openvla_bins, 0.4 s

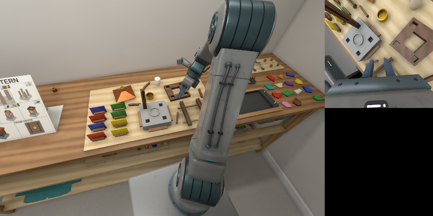R 96 -74 766, -38 66 64, 41 -51 76, 29. Camera 682, 0 -62 -78

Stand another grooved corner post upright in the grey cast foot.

163 132 138 105 180 135 68
